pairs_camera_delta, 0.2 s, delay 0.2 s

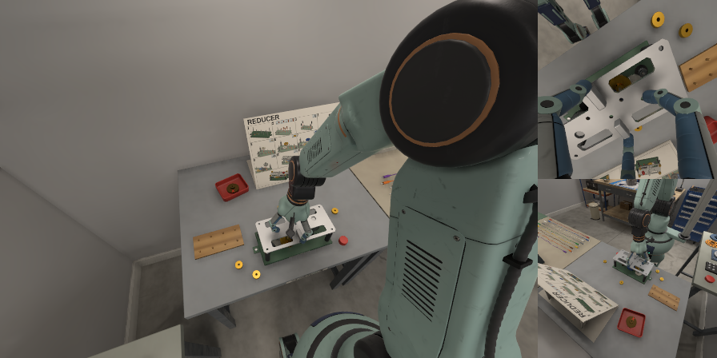R 59 154 665, -12 69 72, -73 -55 40, 92, tips 0 -63 146, 28 16 146, -57 35 147. Base. Camera 715, 0 -65 -76

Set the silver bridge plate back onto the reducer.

position x=+0 y=+7 z=+7 rotation rx=+0.1 ry=+0.1 rz=-0.1 grip=-15 thumb thumb_x=+1 thumb_y=+23 thumb_z=+0 index index_x=+0 index_y=+0 index_z=+0 middle middle_x=+22 middle_y=-29 middle_z=-2 | base forward=+0 left=+0 turn_left=+0.0
